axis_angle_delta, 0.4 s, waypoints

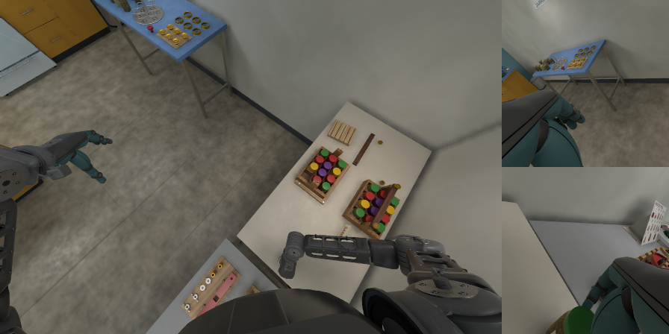R 18 -143 877, 0 1 -100, -93 36 0, 27, tips 15 15 124, 15 72 126, 7 43 74, -10 40 66. L 460 363 1350, 0 0 -100, -100 0 0, 96, tips 15 12 123, 21 -106 124, 4 -106 125, -13 -107 122. Base. Camera 213 -10 1782, 33 -6 -94, -18 -98 0

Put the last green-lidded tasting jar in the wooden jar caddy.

right position: 0.1 0.0 0.6; gripper: 0.9; thumb: 0.2 3.0 -0.7; index: 0.3 -2.7 -0.8; middle: 0.0 0.0 -0.5; ring: 0.0 0.0 -0.5
left position: 0.0 0.0 0.0
